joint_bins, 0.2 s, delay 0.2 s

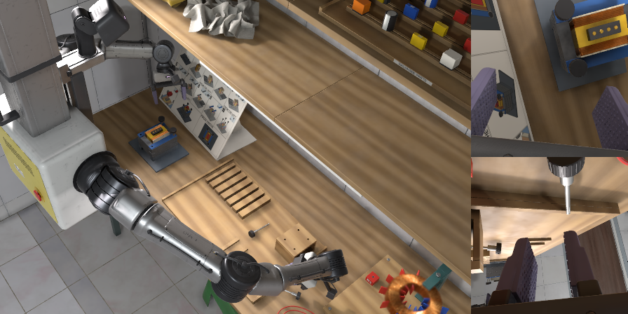R joints 38 69 -56 59 113 -96 45, 385 -578 73, -29 58 -76, -90 -45 0, 29. L joints 68 42 -75 89 98 -83 -75, 538 193 179, -20 -37 -91, -88 47 0, 94. Torso joints 387. Base. Camera -344 -1048 1544, 47 47 -74, 73 -68 3

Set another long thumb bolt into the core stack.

131 125 128 116 125 124 122 80 128 128 128 128 128 128 128 255 128 128 128 128
